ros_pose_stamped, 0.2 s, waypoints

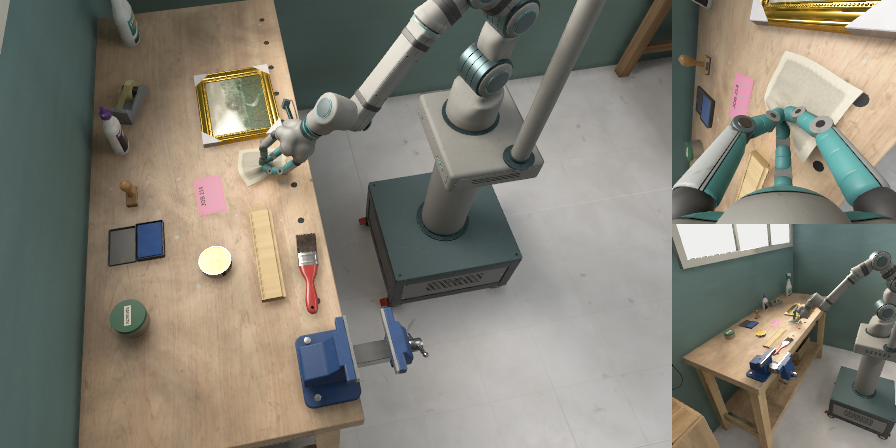R 648 83 928, 66 -15 -74, -72 17 -67, 0, tips 0 -7 180, 8 4 182, -12 5 180. Camera 646 1036 2130, -11 -51 -85, -98 20 0
pose: {position: {x: 0.6481, y: 0.0825, z: 0.9280}, orientation: {x: -0.579, y: 0.731, z: -0.282, w: 0.226}}
gripper: {position: 0.0000}
thumb: {thumb_x: 0.0000, thumb_y: -0.0073, thumb_z: 0.1803}
index: {index_x: 0.0080, index_y: 0.0036, index_z: 0.1819}
middle: {middle_x: -0.0120, middle_y: 0.0048, middle_z: 0.1804}

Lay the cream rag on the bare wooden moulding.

pose: {position: {x: 0.6475, y: 0.0898, z: 0.9677}, orientation: {x: -0.579, y: 0.731, z: -0.282, w: 0.225}}
gripper: {position: 0.0277}
thumb: {thumb_x: 0.0000, thumb_y: 0.0172, thumb_z: 0.1641}
index: {index_x: -0.0269, index_y: -0.0149, index_z: 0.1540}
middle: {middle_x: 0.0203, middle_y: -0.0116, middle_z: 0.1555}
